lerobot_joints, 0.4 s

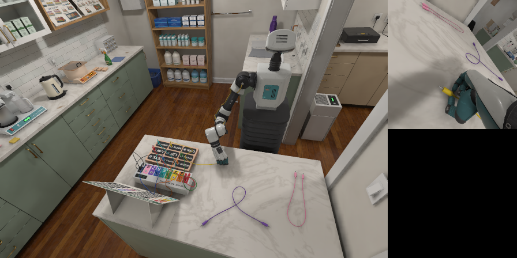R joints 9 24 115 47 -88 -28, 446 -250 876, 0 0 -100, 71 70 0, 6, tips 18 32 106, 18 62 108, 6 43 74, -10 40 66, -22 39 59. Torso joints 366. Base. Camera 1198 -136 1898, -69 -26 -68, -27 96 -9
{"j1.pos": 9.2, "j2.pos": 24.2, "j3.pos": 114.6, "j4.pos": 47.1, "j5.pos": -87.7, "j6.pos": -28.5, "grip.pos": 6, "thumb_x.pos": 17.6, "thumb_y.pos": 32.2, "thumb_z.pos": 106.2, "index_x.pos": 17.8, "index_y.pos": 62.1, "index_z.pos": 107.9, "middle_x.pos": 6.1, "middle_y.pos": 43.4, "middle_z.pos": 74.1, "ring_x.pos": -9.7, "ring_y.pos": 40.0, "ring_z.pos": 66.2, "little_x.pos": -21.7, "little_y.pos": 39.3, "little_z.pos": 59.2, "t1.pos": 366.2, "forward.pos": 0.0, "left.pos": 0.0, "turn_left.pos": 0.0}

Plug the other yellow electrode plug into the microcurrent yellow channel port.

{"j1.pos": 9.1, "j2.pos": 24.4, "j3.pos": 114.6, "j4.pos": 47.1, "j5.pos": -87.7, "j6.pos": -28.5, "grip.pos": 1, "thumb_x.pos": 17.6, "thumb_y.pos": 36.2, "thumb_z.pos": 106.3, "index_x.pos": 18.8, "index_y.pos": 57.0, "index_z.pos": 107.8, "middle_x.pos": 6.5, "middle_y.pos": 43.1, "middle_z.pos": 73.6, "ring_x.pos": -9.8, "ring_y.pos": 40.4, "ring_z.pos": 66.0, "little_x.pos": -21.3, "little_y.pos": 39.4, "little_z.pos": 58.9, "t1.pos": 366.2, "forward.pos": 0.0, "left.pos": -0.2, "turn_left.pos": 0.0}
